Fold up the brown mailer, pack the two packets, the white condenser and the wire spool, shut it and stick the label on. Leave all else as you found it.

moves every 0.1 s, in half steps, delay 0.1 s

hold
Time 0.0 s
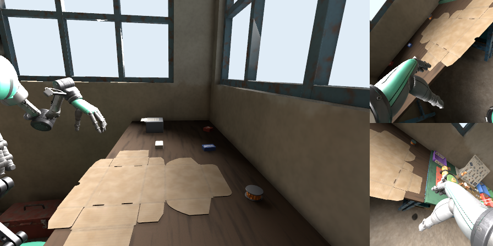C514 R410535322499600500598501482096t515488623i521606624m504606625r487607622l472604602e330526276 L396555443501600500402501518096t515512623i521394624m504394625r487393622l472396602e314557485

E496507
E489521
E483532
E485529
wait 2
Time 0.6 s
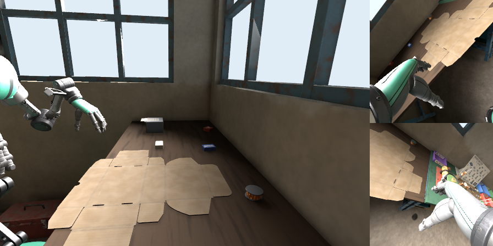C514 R410535322499600500598501483096t515488623i521606624m504606625r487607622l472604602e330526276 L396555443501600500402501518096t515512623i521394624m504394625r487393622l472396602e314557485

hold
hold
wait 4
Li501500500r500516501l500505502
Li502500500m501500500r500543492l502529507
Lm502500500r502563465l506558492
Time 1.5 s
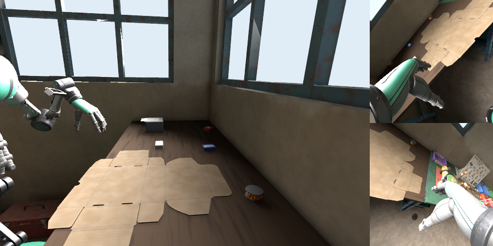C514 R410535322499600500598501483096t515488623i521606624m504606625r487607622l472604602e330526276 L396555443501600500402501518096t515512623i521394624m504394625r487396622l472397603e314557485

Li502500500r503550448l507559464
Lr503524456l505535455
Lr501504478l501508466
Ll500500485
Lr500500496l501500494
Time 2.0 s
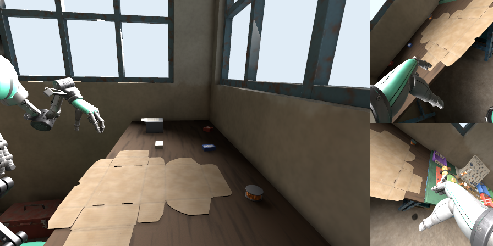C514 R410535322499600500598501483096t515488623i521606624m504606625r487607622l472604602e330526276 L396555443501600500402501518096t515512623i524395624m506394625r490460570l478461566e314557485

hold
Ri501500500m501500500r500484501l500495502 Lr500500498l500500499
Ri502500500r500456492l502471507 Lr500500499
Rm502500500r502437465l506442492
Rr503451448l507441464
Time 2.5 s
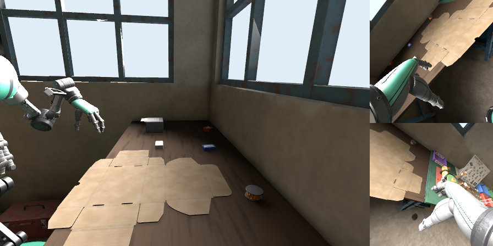C514 R410535322499600500598501483096t515488623i522605624m505606625r487589622l472596606e330526276 L396555443501600500402501518096t515512623i524395624m506394625r490460567l479461560e314557485

Ri501500500r503476456l505465455
Rr501496478l501492466
Rl500500485
Rr500501496l501500494
B504500506
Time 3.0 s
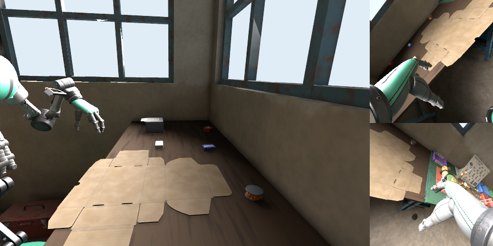C514 R410535322499600500598501483096t515488623i524605624m506606625r490540569l478539563e330526276 L396555443501600500402501518096t515512623i524395624m506394625r490460566l479461560e314557485

Rr500500498l500500499 B512500519
Rr500500499 B521500535
B529501548
B534502555
B535502556
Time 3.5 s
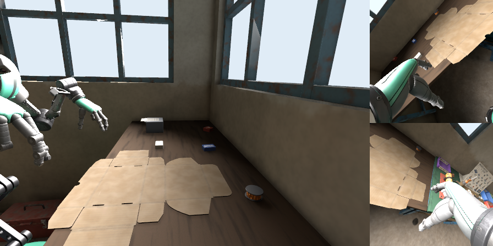C514 R423534332500600500600500491096t515488623i524605624m506606625r490540567l479539560e347526279 L397554451501600500400501509096t515512623i524395624m506394625r490460566l479461560e313557486

B532501552
B526501544
B517500531
B508500514
hold
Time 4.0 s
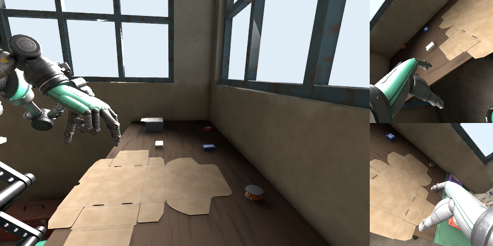C514 R446535355499600500600501508096t515488623i524605624m506606625r490540566l479539560e380526290 L401555468500600500400500492096t515512623i524395624m506394625r490460566l479461560e311557488

R494496498
hold
hold
hold
hold
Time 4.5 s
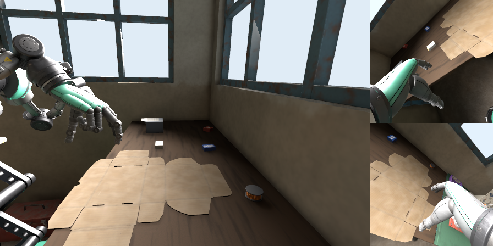C514 R446535356499600500600501509096t515488623i524605624m506606625r490540566l479539560e380526290 L400555468501600500400501492096t515512623i524395624m506394625r490460566l479461560e311557488

L498498500
hold
hold
hold
R525522492502486496500t500505501i500492501m500495500 L531508484500510498500t500495501i500508501m500505500
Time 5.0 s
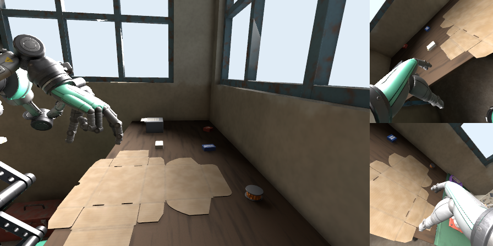C514 R446535356499600500600501509096t515488623i524605624m506606625r490540566l479539560e381526290 L400555468501600500400501492096t515512623i524395624m506394625r490460566l479461560e311557488

R547546484502470494500t500510501i500486501m500489500 L561514469498518496500t500490501i500514501m500511500
R560562479503462492500t500511501i500486501m500488500 L577518462498524496500t500489501i500514501m500512500
R562560479505462492500t500513500i500489500m500488500 L579518462498524494500t500487500i500511500m500512500
R560558479505464492500t500512500i500489500m500488500 L579518462497524494500t500488500i500511500m500512500
R558558479505464490500t500513500i500489500m500488500 L577516462497524494500t500487500i500511500m500512500
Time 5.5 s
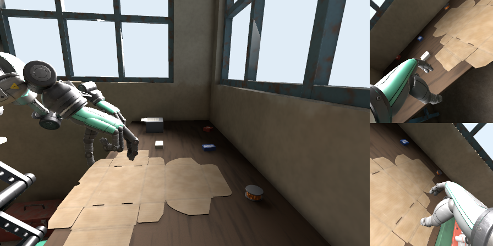C514 R459547352504600503594495535073t515502624i524588626m506592625r490540566l479539560e376529287 L417559460503600499400504509073t515498624i524412626m506408625r490460566l479461560e322556489

R558560479505462490500t500514500i500489500m500488500 L578516460497524494500t500486500i500511500m500512500
R560560479505462490500t500512500i500495500m500488500 L577516460499524492500t500488500i500505500m500512500
R562560479505462492500t500503500i500495500m500495500 L577518460499524492500t500497500i500505500m500505500
R560560481505462492500t500502500m500495500 L577518462497524494500t500498500m500504500
R560558481505464492500m500499500 L577518462497524494500
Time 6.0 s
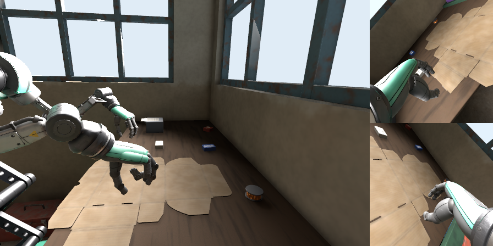C514 R474562347508599509576488564044t515517624i524576626m506576625r490540566l479539560e377532290 L437563451507600496405508530045t515483624i524424626m506424625r490460566l479461560e338555485

R556554480503466492500t500508499i500496499m500495499r500500498l500501498 L579516462497524492500t500492499i500504499m500505499r500499498l500499498
R535534489503478492500t499500500i500499500m500499500r500500499l501500500 L577516462497524492500t500501500i500501500m501500500r500499500l501500500
Rt500505499i500497499m500497499l500500499 L577516462498524494500t500495499i500503499m500503499r500500499l500500499
Rt500498500i500501500m500501500r500500501l500500501 L577516460498524494500t500501500i500499500m500499500r500500501l500500501
R498498498i500501500 L577514460499524492500i500499500
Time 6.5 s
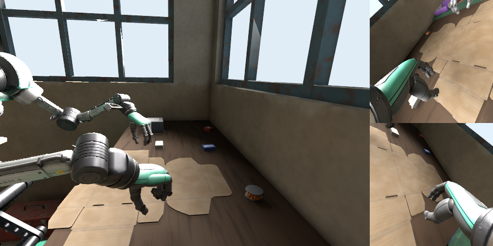C514 R484571344511598514562482577037t515521624i524572625m506573625r490540565l479539559e384532301 L457568441510599492414513549038t515480624i524428625m506427625r490460566l479461559e354553477

L577516462497524492500
L573516466498522494500
R500500500 L548510478498514496500
L519502490
hold
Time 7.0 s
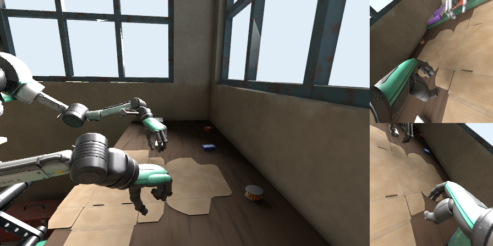C514 R484571344511598514562482577040t515519624i524574625m506574625r490540566l478539560e384532300 L474571433512599489424517563039t515480624i524426625m506426625r490460566l478461560e369545467

hold
hold
hold
R498516500 L500516500
R496532500 L498532500
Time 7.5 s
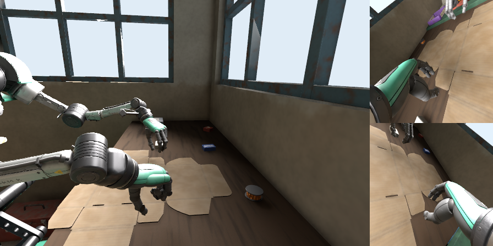C514 R484571344511598514562482577040t515519624i524574625m506574625r490540566l478539560e384532300 L474571433513598488424517563039t515480624i524426625m506426625r490460566l478461560e369545467

R496540502 L496540500
R494536503 L496536500
R485524509 L484522501
R477508512 L470508502
R467500515 L453504508t501502501
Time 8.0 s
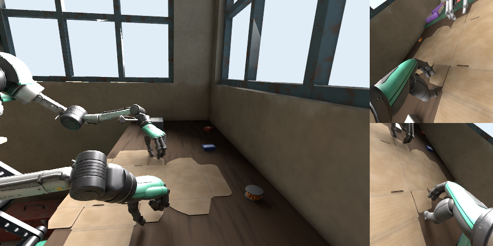C514 R481579345511598514562482577040t515519624i524574625m506574625r490540566l478539560e382536301 L472579433513598488424518563037t514478623i524426625m506426625r490460566l478461560e367548466

R460498517 L443504515t501504501
R450500518 L438504521500502500500
R444500520 L436504525t501506501
R440500521e463506461 L434504527t501507501
R442498521500502502500 L434504525t501508501
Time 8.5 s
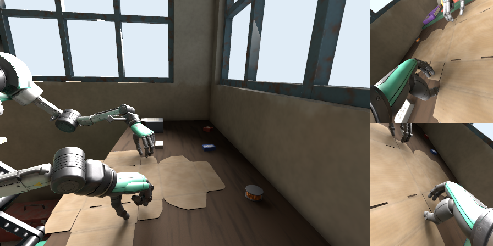C514 R469579350511598514562482577040t515519624i524574625m506574625r490540566l478539560e374540293 L457579438514598489425518563036t515477624i524426625m506426625r490460566l478461560e355554474

R442498519 L442500523498502502500
R444500520 L456496521t501508501e462508517
R453496516 L477484516
R465490511 L493476509
R486480501 L502480506t500498500
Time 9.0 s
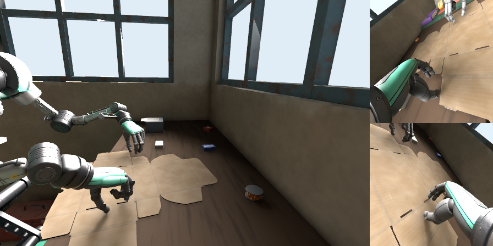C514 R455579355511599513563483576040t515519624i524574625m506574625r490540566l478539560e366540285 L446577442513598488425518564044t516485625i524426625m506426625r490460566l478461560e344557480

R498474498 Lt499496499
R504480496 Lt499495499
hold
Lt500499500
L500498500
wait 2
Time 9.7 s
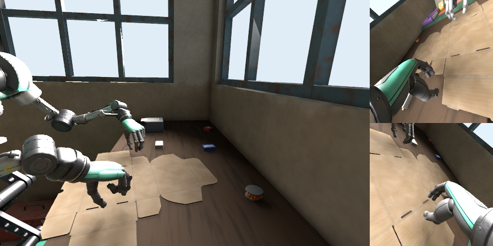C514 R454575354511599514563483576040t515519624i524574625m506574625r490540566l478539560e365539284 L446575443513598488425518564040t515481624i524426625m506426625r490460566l478461560e345556481

R500492500 L500494500
R500478500500502498500e496490506 L500478500e500476506
R500460500e491476511 L500460500500500498500e497452510
R498446500e491462515 L500446502e497438510
R496444502e495460514 L496444500e498440506
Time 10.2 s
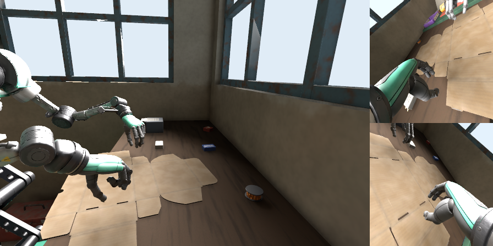C514 R455569354512598514563482575040t515519624i524574625m506574625r490540566l478539560e365537285 L447569443514598488425518564040t515481624i524426625m506426625r490460566l478461560e345551482

R498450500e495462514 L498450500e500444504
R500458500e495464514 L500458500e498448500
R500464500e495464514 L500464500e498450498
R500464500e495464514 L500464500e498450498
R500472500e493466515 L500472500e496452498
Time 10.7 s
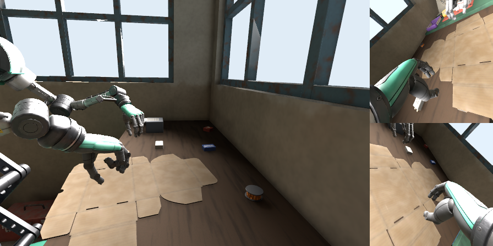C514 R454557355511598514563482576040t515519624i524574625m506574625r490540566l478539560e363527288 L447557443514598488425518564040t515481624i524426625m506426625r490460566l478461560e344536483

R500488500500500502500e495480514 L500488500500500502500e496466498
Re497496508
R500506500
L500500500
hold
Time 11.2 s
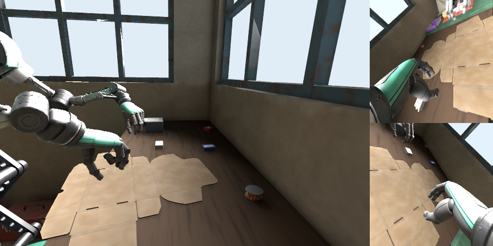C514 R454555355510599513563483576040t515519624i524574625m506574625r490540566l478539560e362523291 L447555443513598488425518564040t515481624i524426625m506426625r490460566l478461560e344530482

R500496500 L498498500
R521512494500504498500 L507514493502494500500
R547532488502510498500 L516538481502484500500
R566544483502514498500 L520554474500480500500
R570546484502514498500 L522558472500480500500
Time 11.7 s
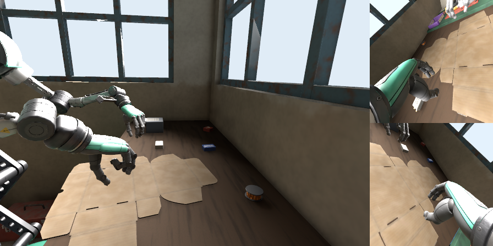C514 R461559353512598514566482572040t515519624i524574625m506574625r490540566l478539560e364523293 L449560440513599489421517558040t515481624i524426625m506426625r490460566l478461560e344531480

R570544484500514498500 L522556474500478498500
R568544483500514498500 L520554474502478498500
R570542484500514498500 L512536481502486498500
R568542483500514496500 L505514490
R547528490500510496500
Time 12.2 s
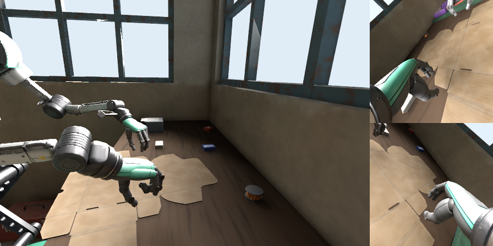C514 R479571348514598513575481564040t515519624i524574625m506574625r490540566l478539560e373522306 L454572435515599492413517545040t515481624i524426625m506426625r490460566l478461560e345536472

R518512495500506498500
hold
R500498498
hold
hold
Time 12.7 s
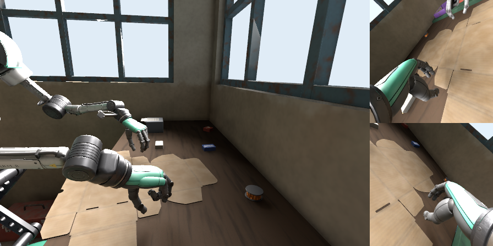C514 R483574347516598513577480561040t515519624i524574625m506574625r490540566l478539560e377520311 L454572435516598492413517545040t515481624i524426625m506426625r490460566l478461560e344536472

L500500502
hold
hold
R498498498
L500498502
R500498500
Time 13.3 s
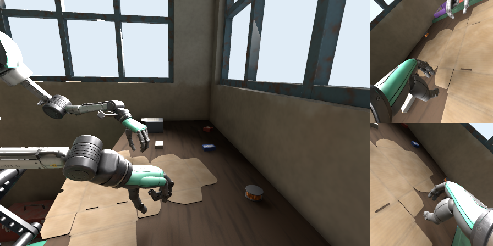C514 R483574347516598513577480561040t515519624i524574625m506574625r490540566l478539560e377520311 L454572435516598492413517545040t515481624i524426625m506426625r490460566l478461560e344536472

hold
hold
R500512500 L500514500
R500526500 L500526500
R500532500 L500534500
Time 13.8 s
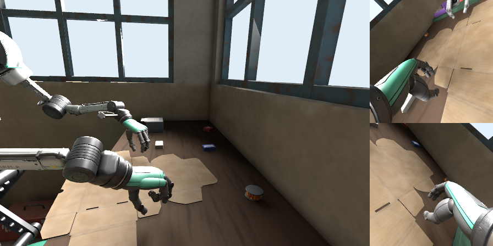C514 R483575347516598513577480561040t515519624i524574625m506574625r490540566l478539560e377520312 L454574435515598492413517545040t515481624i524426625m506426625r490460566l478461560e344536472

R498528500 L500532500
R488518503 L490520501
R473508508 L478506502500502500500
R459502509500506500500 L471506516500514502500
R449502512500510500500 L473506532500526502500
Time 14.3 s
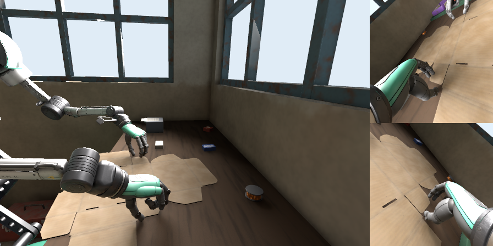C514 R480580348516598513577479560039t515520624i524574625m506574625r490540566l478539560e376523312 L451579435515598492413517547037t515478624i524426625m506426625r490460566l478461560e342537472

R441504513500514500500t500499501 L479502540500530500500t500505501
R435504515500518500500t501499501 L485496539500528500500
R431504512500518502500 L494484530500518500500t499506501
R431504512500518502500t502497501 L503474518t499505501
R439502511500516500500t502496501 L503478506t500501500
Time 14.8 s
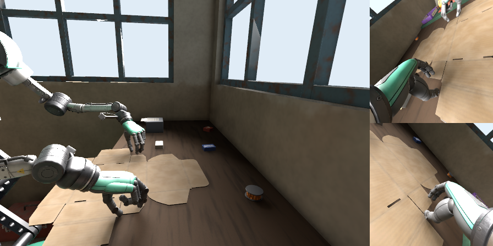C514 R464580351517598510585480549037t514522624i524574625m506574625r490540566l478539560e361531300 L447577444513599489425517564041t515482625i524426625m506426625r490460566l478461560e342534479

R453496506500514500500t502495501 Lt500498500
R476484502
R496474500502504500500
R504480498t500500499
Rt499501499
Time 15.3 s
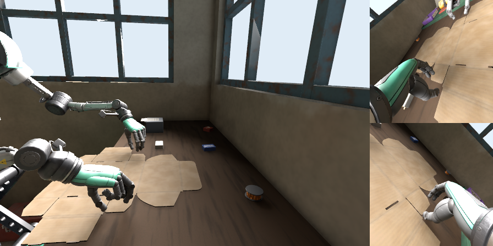C514 R457577352518598509589479542041t516517625i524574625m506574625r490540566l478539560e352535297 L448575444513599489425517564040t515481625i524426625m506426625r490460566l478461560e342533480

Rt499502499
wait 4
L500500498
hold
hold
hold
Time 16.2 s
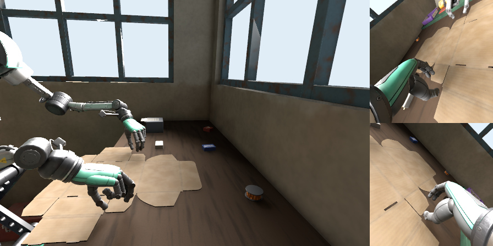C514 R457576352518598509589479542040t515519624i524574625m506574625r490540566l478539560e353534297 L448575444513599489425517564040t515481625i524426625m506426625r490460566l478461560e342533480

R508472525507490509500 L466482477494502496500
R518446552517478517500 L429464454489504489500
R525442568522470522500 L412458443485504487500
R524460574526468524500 L411460440485504487500
R528486577526468524500 L413464439485504487500
